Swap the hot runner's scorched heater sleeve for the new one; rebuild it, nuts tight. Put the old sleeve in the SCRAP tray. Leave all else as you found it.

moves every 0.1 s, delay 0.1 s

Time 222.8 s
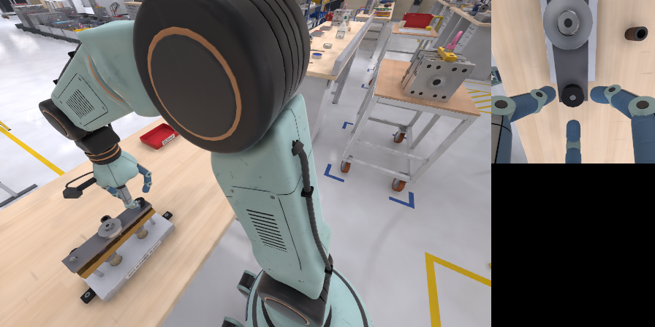C545 R422603324500600500439500579046t500469647i527516646m474516647e494509287 E434545

R500500500501451500500
R500500500501454500500
R500500500500464500500
R500500500500476499500
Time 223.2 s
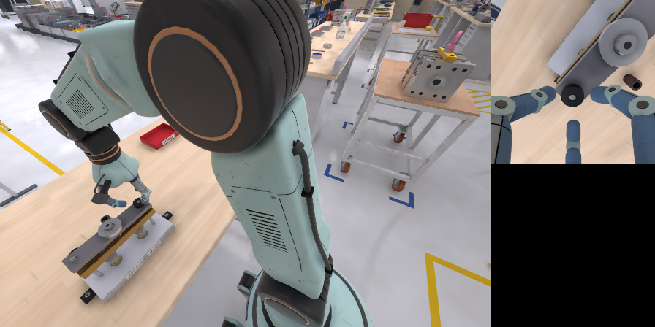C545 R422603324500600500402499520046t500469647i527516646m474516647e494509287 E434545

R500500500500487500500
R500501500500496500500
hold
R500500500
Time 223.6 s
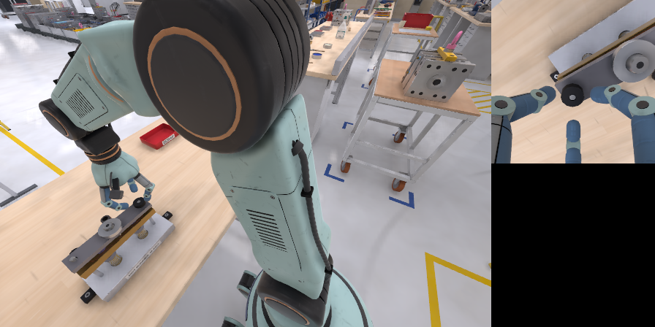C545 R422603324500600500400500504046t500469647i527516646m474516647e494509287 E434545

R500500500
R500505500
R500511500
R500513500
